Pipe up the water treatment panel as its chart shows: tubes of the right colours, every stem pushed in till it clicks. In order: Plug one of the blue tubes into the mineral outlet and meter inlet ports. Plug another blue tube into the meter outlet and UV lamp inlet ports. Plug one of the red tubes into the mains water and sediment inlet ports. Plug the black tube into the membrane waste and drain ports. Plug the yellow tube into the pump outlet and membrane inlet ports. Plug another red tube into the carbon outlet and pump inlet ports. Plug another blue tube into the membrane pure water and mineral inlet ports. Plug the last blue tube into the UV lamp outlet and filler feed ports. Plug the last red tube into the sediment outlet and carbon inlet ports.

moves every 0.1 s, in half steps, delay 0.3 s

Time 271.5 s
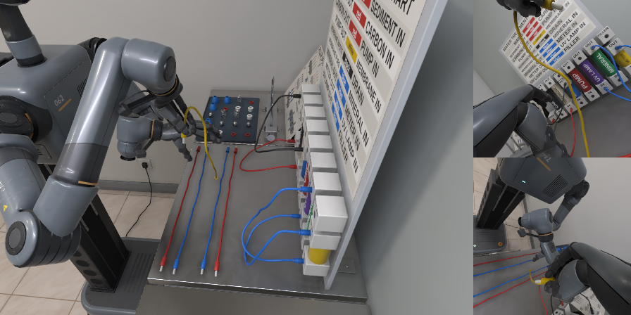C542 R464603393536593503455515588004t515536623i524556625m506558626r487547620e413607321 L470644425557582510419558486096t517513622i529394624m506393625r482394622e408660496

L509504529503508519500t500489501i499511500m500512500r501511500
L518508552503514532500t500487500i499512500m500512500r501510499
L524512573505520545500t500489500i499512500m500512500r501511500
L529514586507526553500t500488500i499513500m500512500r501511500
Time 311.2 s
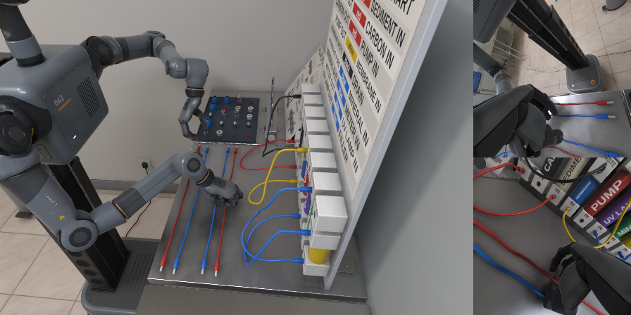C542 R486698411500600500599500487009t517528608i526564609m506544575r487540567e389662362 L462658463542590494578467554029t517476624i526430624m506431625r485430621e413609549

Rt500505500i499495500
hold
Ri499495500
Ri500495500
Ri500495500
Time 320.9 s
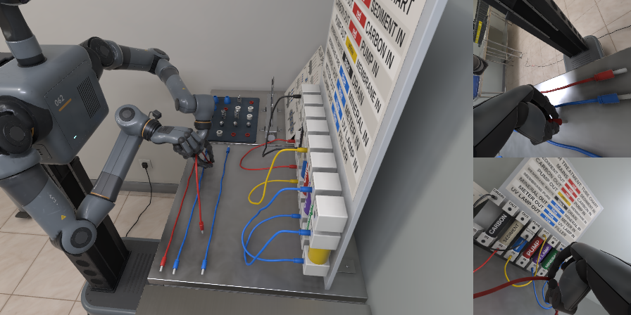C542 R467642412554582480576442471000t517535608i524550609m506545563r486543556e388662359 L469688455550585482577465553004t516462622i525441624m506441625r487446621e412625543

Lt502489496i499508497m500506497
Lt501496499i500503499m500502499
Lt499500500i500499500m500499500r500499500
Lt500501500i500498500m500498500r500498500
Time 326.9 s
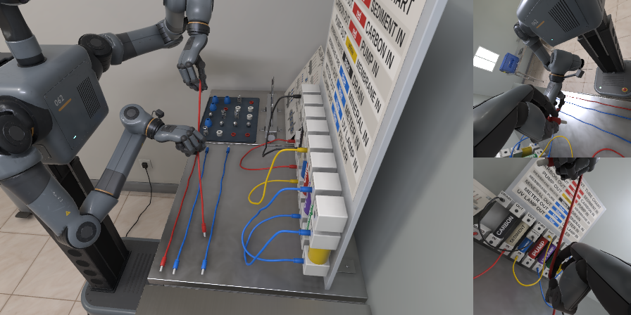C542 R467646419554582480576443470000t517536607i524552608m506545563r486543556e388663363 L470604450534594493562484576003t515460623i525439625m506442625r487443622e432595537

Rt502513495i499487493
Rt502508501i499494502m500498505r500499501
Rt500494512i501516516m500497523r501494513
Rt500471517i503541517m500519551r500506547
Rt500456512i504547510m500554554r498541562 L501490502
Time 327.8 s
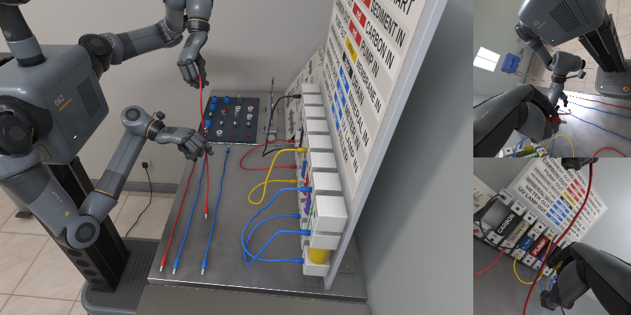C542 R467648418553582480577443471050t517510625i527590627m506563616r487548605e388663363 L470602451534593491562484577003t516460623i525439625m506442625r487449620e432595537

hold
hold
hold
R501500497501500502500t500512502i499494501m500494500r500494500
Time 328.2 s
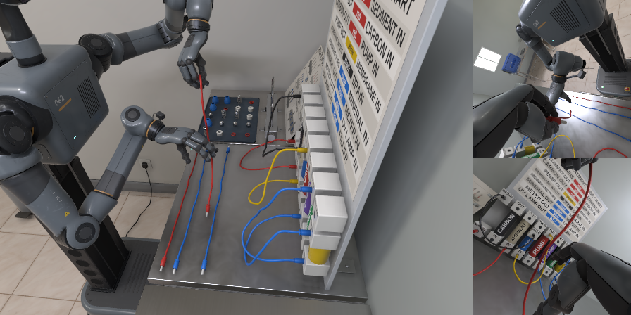C542 R467648418553582479577443471096t517488622i529604624m506606625r482602622e388663363 L470602451534593491562485577003t516460623i525439625m506442625r487449620e432595537

R502500490501498506500t500518502i499488501m500489500r501489500
R504502469500490518500t500517501i499489500m500488500r501489500
R508504446503484532500t500513500i499493499m500488500r501489500e491496469
R512506424503478546500t500512500i499493499m500488500r501489500e493494465
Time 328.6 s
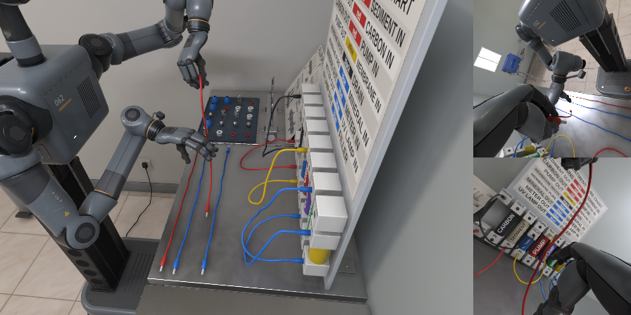C542 R467648418553582480577443471096t517490622i529603625m506605625r482605621e388663363 L470602451534593491562485577003t516460623i525439625m506442625r487449620e432595537

R515508411503474553500t500515500i499489500m500488500r501489500e499492471
R512508415502468551500t500514500i499489500m500488500r501489500e507490474 L500500500
R510508427499464546500i499488500m500488500r501488500
R505510448492454529500t500501500i499488500m500488500r501488500
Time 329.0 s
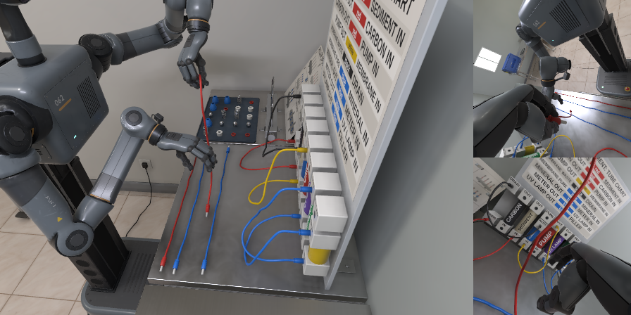C542 R469649407534593486591464480063t517510624i527590625m506589625r484590621e386662357 L470602451535593490562485577003t516460623i525439625m506442625r487449620e432595537

R499514469490446514500t500501500i499495500m500495500r500495500 L501498502
R496516479487442505500t500498500m500500499r500495500 L499496503
R495516487486440498500t500505499i500497499m500499499 L498496501498500501500
R496518488486438498500t500501500i500497500m500498500 L499498503
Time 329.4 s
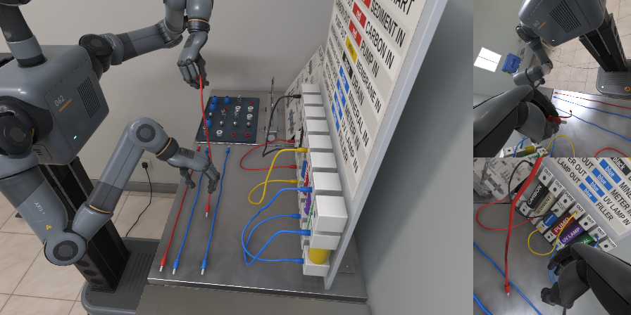C542 R470651391506599489600495508034t517523624i526574625m506573625r485575621e387660351 L471602451534593491562485577003t516460623i525439625m506442625r487449620e432596537

R496518488486436498500t500504499i500497499m500499500
R496516488487436498500t501511498i499493499m500497500 L502500504499498498500
R494516489488438499500t500501500i500499500m500500501 L501498502
R493518490487438500500t500505499i500497500m500498500 L499498503
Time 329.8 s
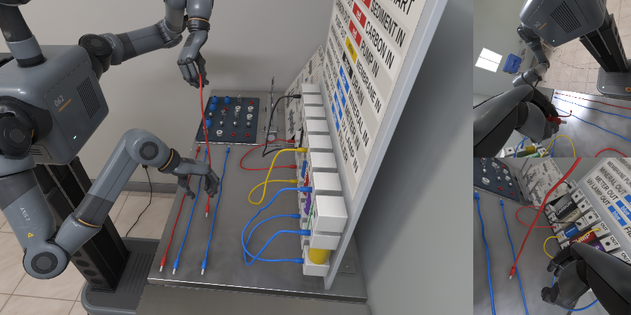C542 R469655387511598482586500552030t517524623i526570624m506571624r485570621e383656341 L470602451534593490562486577003t516460623i525439625m506442625r487449620e431596538

R492518493486438498500t499494501i500504500m500500501 L499498503498500501500
R488518506487438498500i500503500e506482481 L502498504
R482518523488436499500i500503501m500501500e515486490 L502498504
R478520536486436498500
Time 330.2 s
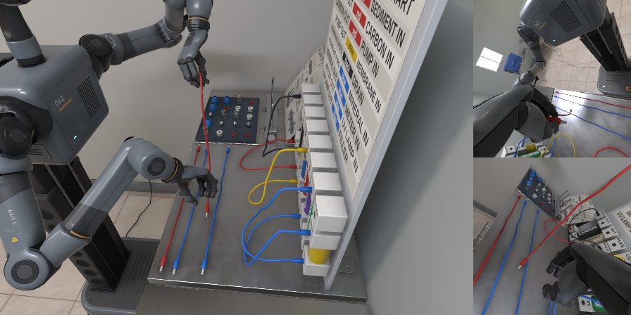C542 R468659385521596480552507585022t517529622i525567624m506570625r485570621e381651332 L471601452535593490561486578003t516460623i525439625m506442625r487449620e431595538

R474520545486436498500 L499498503499500498500
R473520548486438498500
R473520548487438500500
R473520548487438500500
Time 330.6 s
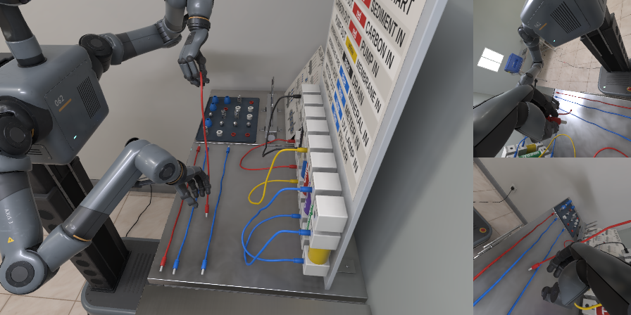C542 R466662388531594482512515598028t517525623i526570625m506570625r485570621e384647329 L471601452534593489561487578003t516460623i525439625m506442625r487449620e431596539

R474520545488440499500e537494515
R477516539488448499500e533498516
R481512533490458498500
R488508520496474500500
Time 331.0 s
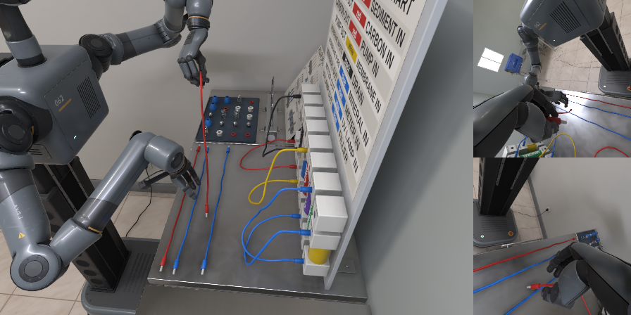C542 R459667400540591490460527588029t517525623i526570625m506570625r485570621e392644329 L471601452535593489561486578003t516460623i525439625m506442625r487449620e430596539

R495504507498490501500 L500498500
R498500501
R500500500500500500500
hold
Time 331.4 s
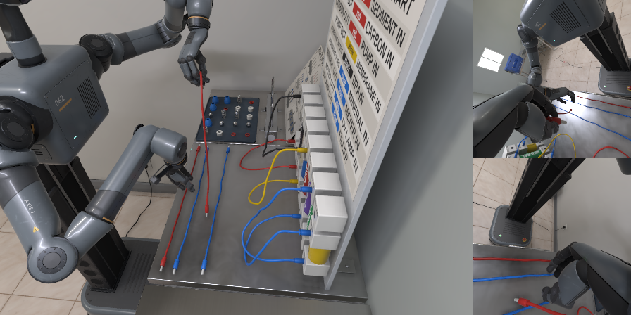C542 R456670407543590496436533570029t517525623i526570625m506570625r485570621e398643332 L471601453535593489561486578003t516460623i525439625m506442625r487449620e430596539

hold
hold
R504504495
R512514489502500499500
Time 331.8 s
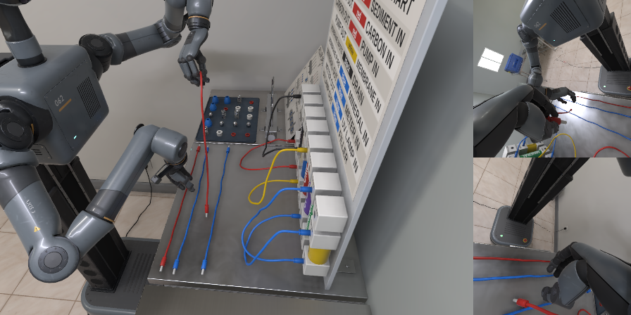C542 R455671407542591497435533568029t517525623i526570625m506570625r485570621e398643332 L471601452535593489561486578003t516460623i525439625m506442625r487449620e430596539

R530532480504498498500
R544548472504498498500 L500500500
R543552475504500498500
R535548482
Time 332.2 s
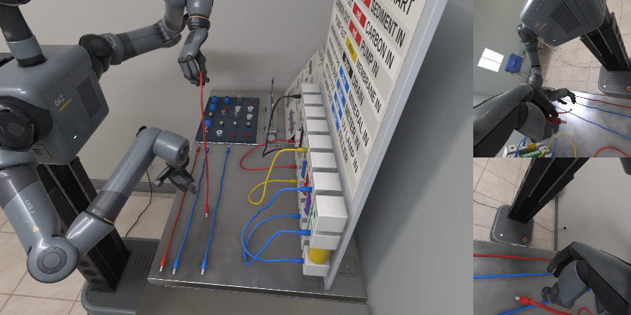C542 R457673406543590498435533568029t517525623i526570625m506570625r485570621e398643331 L471601453535593489561486578003t516460623i525439625m506442625r487449620e430596539

R527540491
R517532498
R509522500
R504512500
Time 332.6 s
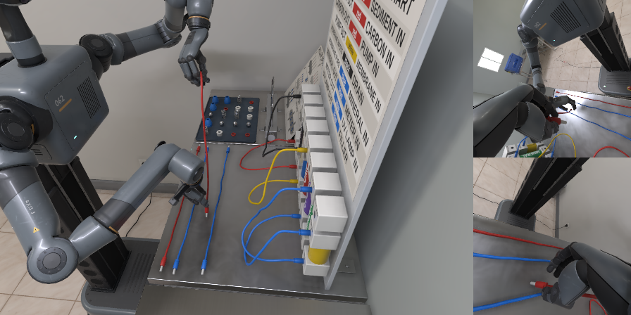C542 R467684401543590499435532569029t517525623i526570625m506570625r485570621e397643332 L471601453535593489561486578003t516460623i525439625m506442625r487449620e430596539

hold
hold
hold
Rt500505501i499493500m500494500r501494500
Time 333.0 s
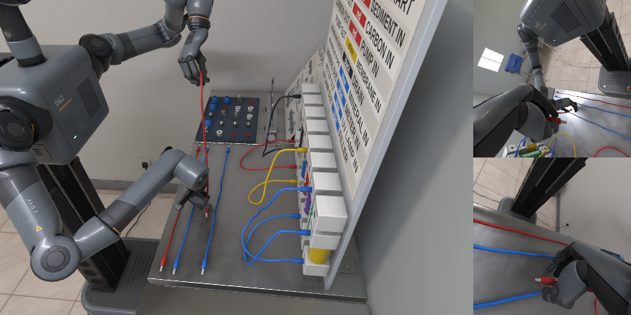C542 R469688401543590499435532569029t517525623i526570625m506570625r485570621e398644333 L471601453535593489561486578003t516460623i525439625m506442625r487449620e430596539

R500500500t500511501i499488500m500489500r501488500
Rt500511500i499493500m500489500r501492500
Rt500506500i499494500m500495500r501494499
Rt501505498i500495498m500499499r501494499
